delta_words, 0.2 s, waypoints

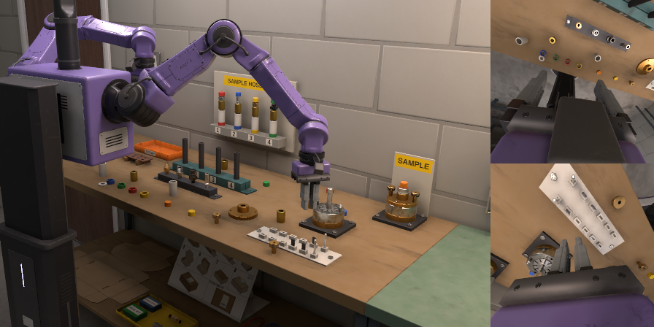R 188 532 1340, 0 100 0, -96 0 -28, 14. L -333 339 1757, 0 100 0, 85 0 -53, 94. Base. Camera 646, 1 30 95, 100 -2 0

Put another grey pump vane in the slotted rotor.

R left 33 down 25 near 39 ccw 25 L right 0 B500500500
